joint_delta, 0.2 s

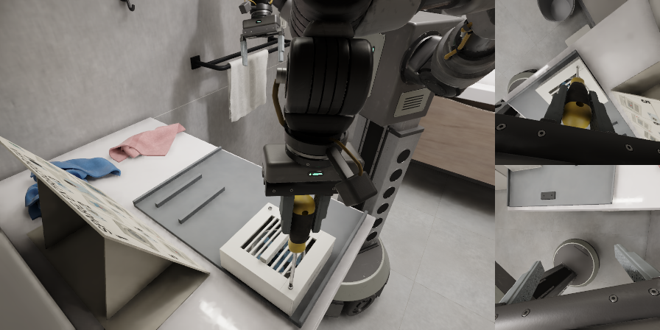R joints 130 46 -88 144 -60 25 -20, 354 -151 273, 14 41 -90, 70 -68 -20, 110. L joints 132 33 -147 74 -71 41 10, 581 452 227, 0 0 -100, 94 -34 0, 31. Torso joints 703. Base. Camera 758 675 527, -32 -74 -59, -92 39 0

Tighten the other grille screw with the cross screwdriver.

R500499500499500500500500 L500502501503502495501490
